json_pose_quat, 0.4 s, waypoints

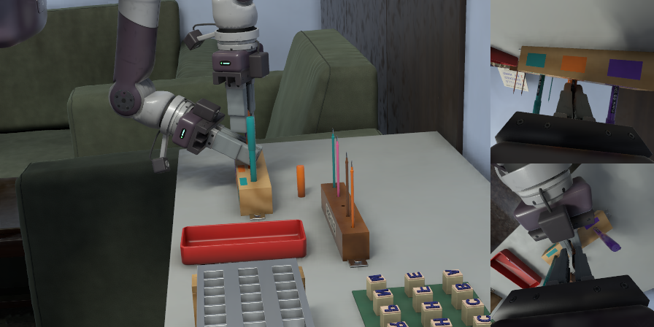R 438 -36 121, 0 0 -100, 61 79 0, 15. L 448 -41 68, 78 -46 -43, 50 86 0, 9. Base. Camera 165 -1286 466, 20 93 -31, 97 -23 -6
{"right": {"position": [0.438, -0.036, 0.121], "rotation": [0.001, 0.322, 0.947, -0.001], "gripper": 0.015}, "left": {"position": [0.448, -0.041, 0.068], "rotation": [0.517, 0.220, 0.816, -0.140], "gripper": 0.009}, "base": [0.000, 0.000, 0.000]}

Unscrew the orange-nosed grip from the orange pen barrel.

{"right": {"position": [0.452, -0.037, 0.122], "rotation": [0.001, 0.323, 0.947, -0.001]}, "left": {"position": [0.448, -0.040, 0.068], "rotation": [0.516, 0.220, 0.816, -0.140], "gripper": 0.000}}
